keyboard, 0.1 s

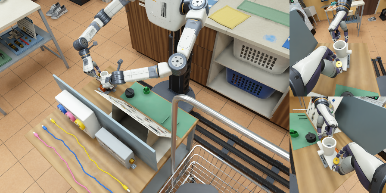R -389 1067 1015, 41 91 -2, -4 0 -100, 18, tips 15 24 124, 15 69 125, 6 44 70, -10 41 63, -22 40 57. L -296 1064 936, 10 91 41, 97 0 -22, 10, tips 14 -30 123, 15 -64 125, 7 -45 63, -10 -43 56, -22 -42 50. Base. Camera 1146, -7 79 61, 100 8 0

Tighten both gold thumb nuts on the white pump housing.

R> r1 s1 q5 ring 0 0 1 L> x10
